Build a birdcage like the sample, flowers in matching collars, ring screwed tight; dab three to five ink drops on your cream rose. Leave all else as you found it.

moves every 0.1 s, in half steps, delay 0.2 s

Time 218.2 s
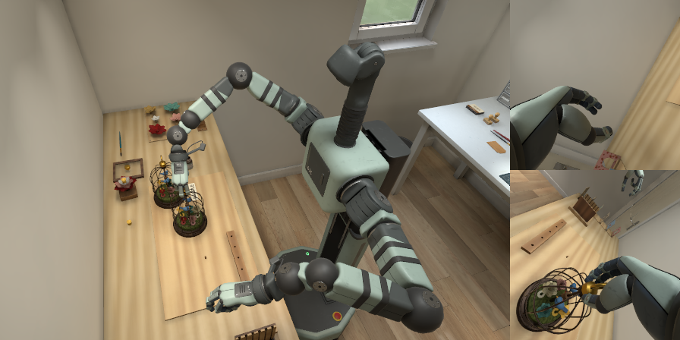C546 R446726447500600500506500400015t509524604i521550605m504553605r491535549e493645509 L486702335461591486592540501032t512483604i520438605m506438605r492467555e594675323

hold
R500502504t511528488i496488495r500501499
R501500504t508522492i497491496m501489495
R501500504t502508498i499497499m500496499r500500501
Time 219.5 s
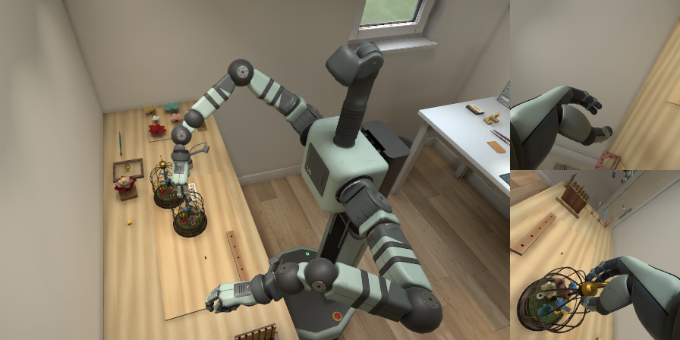C546 R446726447500600500495500400025t509519604i522556605m503558605r491535548e494644511 L485702335461591486592540501032t512483604i520438605m506438605r492467555e594675323

Rt502499501i499500501m501500501
Rm501500500r500500502
Rt501500500
Rr500500501
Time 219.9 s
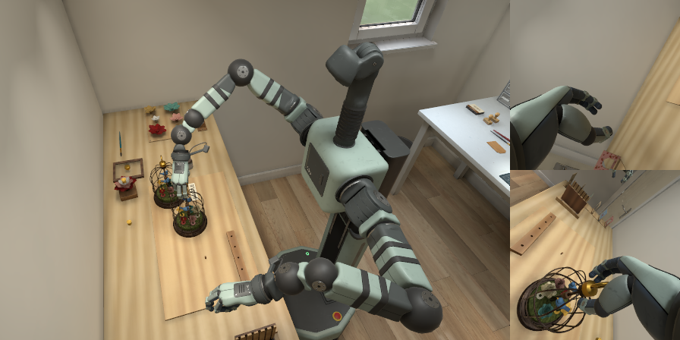C546 R446726447500600500495500400038t512514604i520565605m505564605r491534554e494644511 L485702335461591486592540501032t512483604i520438605m506438605r492467555e594675323

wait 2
R502498502t500501500i500498500
R502496502t500507499i500496499m500497499r500500499
Rt500501500i500498500m500499500r501500500
Rt500503500i500496500m500496500r500500501
Rt500503500i500495500m500496500r500500501
Rt500503500i500495500m500496500
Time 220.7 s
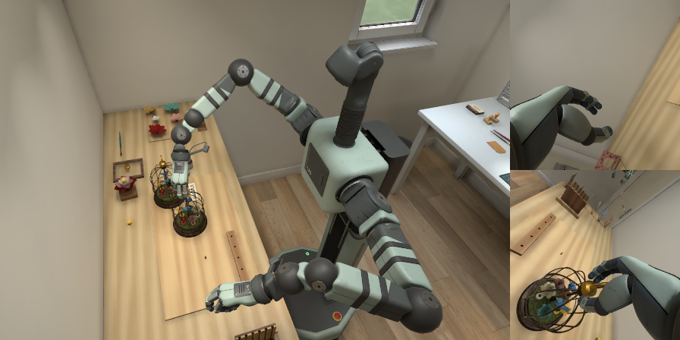C546 R446725447500600500495500400031t513518604i520561605m505563605r492534555e495643511 L485702335461591486592540501032t512483604i520438605m506438605r492467555e594675323

Rt500503500i500495500m500496500
Rt500503500i500495500m500496500
Rt500503500i500495500m500496500
R502498502t500503501i500499500m500496501
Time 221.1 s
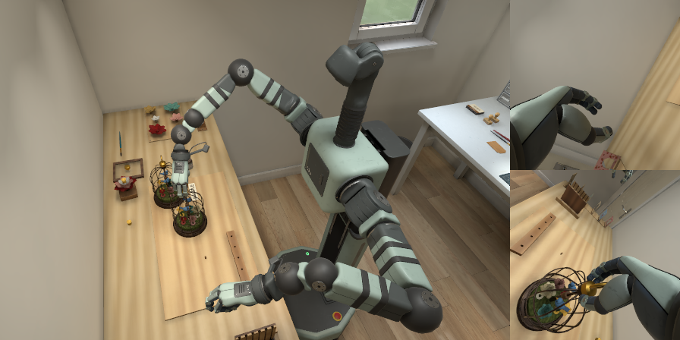C546 R446725447500600500495500400024t513520604i520556605m505558605r492534556e495643511 L485702335461591486592540501032t512483604i520438605m506438605r492467555e594675323

Rt500502500i499497499m500499500
Rt501513496i499492497m500495497r500500498
Rt502523491i498487496m499490495
R502500502t503527488i498485494m499487494r500500497
R502504502t502525490
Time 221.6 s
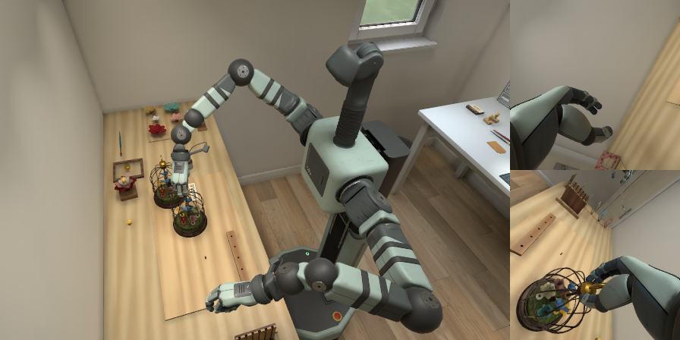C546 R446725447500600500495500400018t513523604i520553605m505555605r492534555e495643511 L485702335461591486592540501032t512483604i520438605m506438605r492467555e594675323

R502508502500502500500t502526489i497484494m500487494r500500498
R502508502500516500500m500487495r500500498
R501508504500532500500r500500498
R500506504500540500500
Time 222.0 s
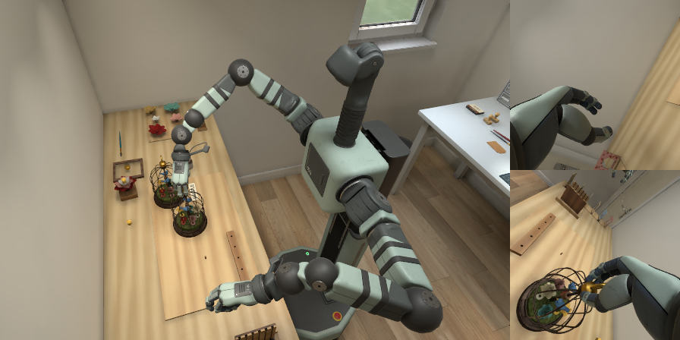C546 R446726447500600500494500400015t514525604i521551605m504554604r492534552e494644511 L486702335460591486592540501032t512483604i520438605m506438605r492467555e594675323

R500506504500542500500i497487495r500500498
R500506504502542500500
R499506506502538498500
R497506506500524498500m500486494r500501498
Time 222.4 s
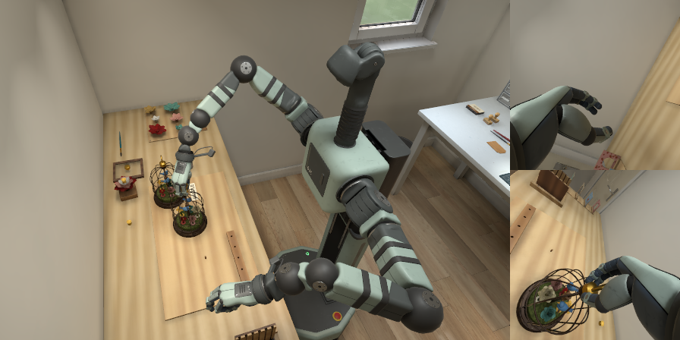C546 R446726447499600499468499405014t510525604i520550605m505554605r492534550e497641513 L486702335460591486592540501032t512483604i520438605m506438605r492467555e594675323

R497506506500510500500
R499506508t510527489i499489496
hold
Rm499485493r500501499
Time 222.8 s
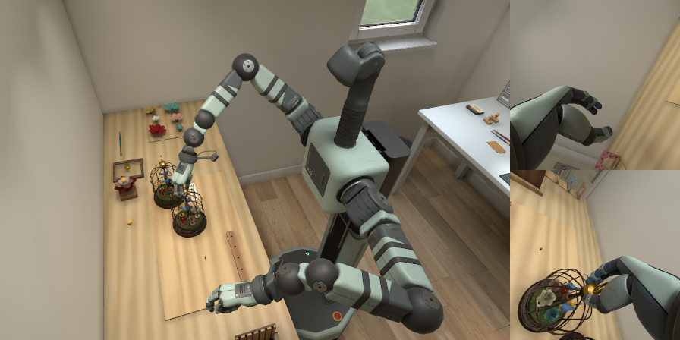C546 R446726447500600500452500412014t508525603i519549604m506555605r492535548e498639512 L486702335461591486592540501032t512483604i520438605m506438605r492467555e593675323

R501502506
R501498506t508521492i498492497m498488495
Rt503507498i499497499m499496499
Rt500499500i499500500m500500501r500499501
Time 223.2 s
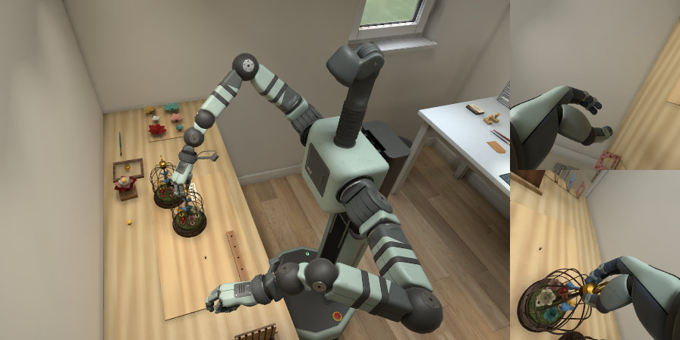C546 R446726447500600500452500412014t509525604i520549605m507555605r492536547e498639512 L485702335461591486592540501032t512483604i520438605m506438605r492467555e593675323

Ri500501500m501500500
Rt500499500m500500499
R500500504500502500500i500501500m500500499
R500500504t500497500i500502500m500502500
